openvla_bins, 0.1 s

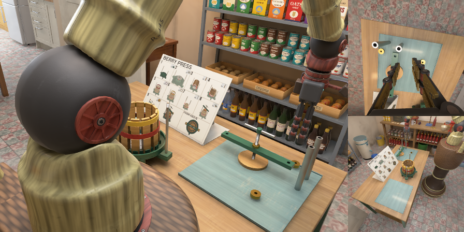R 382 51 870, -5 87 49, -52 39 -76, 36. Base. Camera 678, 4 -87 -48

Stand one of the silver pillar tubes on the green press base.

138 130 128 128 128 128 70 128 128 128
